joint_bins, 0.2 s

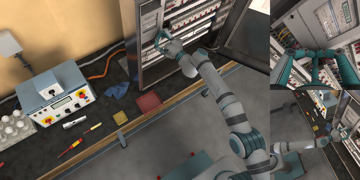R joints 16 -9 84 21 111 17 -51, 860 -131 1201, 100 0 0, 0 -87 50, 0, tips 0 -9 161, 9 5 161, -9 5 161. Camera 231 382 2040, 42 -21 -88, -53 -85 -4

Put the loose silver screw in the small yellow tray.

129 117 133 135 131 130 124 0 128 128 128 128 128 128 128 128 128
